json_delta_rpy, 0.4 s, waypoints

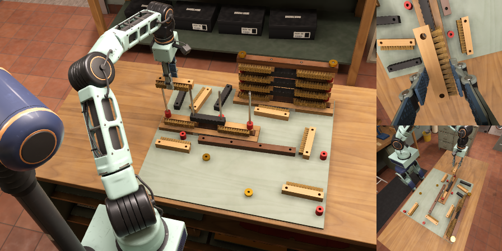R 609 88 1096, -1 1 -100, -100 0 0, 39. Base. Camera -403 -382 2131, 60 26 -76, 27 -96 -11

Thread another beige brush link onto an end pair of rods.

{"arm": {"position": {"x": 0.1, "y": -0.1, "z": -33.8}, "rotation": {"roll": 0.0, "pitch": 0.0, "yaw": 0.1}, "grip": 0.22}, "base": {"forward": -0.1, "left": 0.1, "turn_left": 0.0}}
